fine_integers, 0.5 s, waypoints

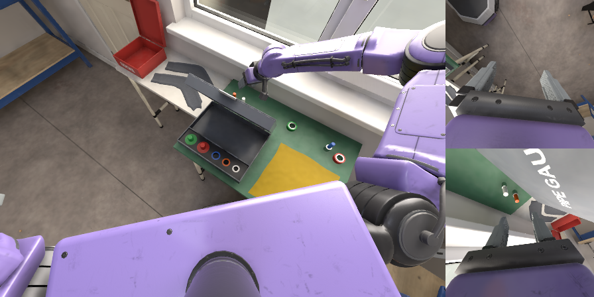R 622 -221 215, 46 18 -87, -16 98 12, 50. L 266 556 347, 0 0 -100, 0 100 0, 94. Base. Head -11 66. Camera 108 -12 762, 40 -8 -91, -20 -98 0
62207,-22083,21506,-1674,26321,2186,5009,26591,55628,34732,5,31415,4,9400,0,0,0,-1998,11515

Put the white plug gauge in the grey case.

66636,-24234,11187,-8976,22516,3538,5009,26588,55642,34721,10,31418,10,9400,-21,0,-2,-1996,11513
